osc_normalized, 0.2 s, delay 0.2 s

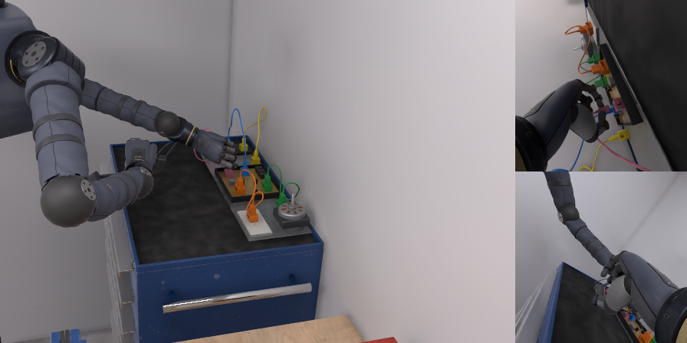R 310 -162 124, 46 58 -67, 41 53 74, 8, tips 18 30 106, 18 64 108, 6 44 74, -10 40 66, -21 39 59. L 609 -226 60, 85 -20 -49, 21 98 -3, 0, tips 18 -35 106, 21 -55 108, 6 -45 63, -10 -43 56, -22 -42 51. Base. Camera -522 -1375 841, 65 61 -45, 70 -71 6

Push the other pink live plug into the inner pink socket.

[0.000, 0.000, 0.000, 0.000, 0.000, 0.000, 0.82, 0.000, 0.000, 0.000, 0.000, 0.000, 0.000, 0.000, 0.000, 0.000, 0.000, 0.000, 0.000, 0.000, 0.000, 0.000, -0.017, 0.012, -0.006, 0.000, 0.000, 0.000, 0.99, -0.002, -0.018, -0.013, 0.001, 0.007, -0.001, 0.000, 0.000, 0.000, 0.000, 0.000, 0.000, 0.000, 0.000, 0.000, 0.000, 0.000, 0.000]
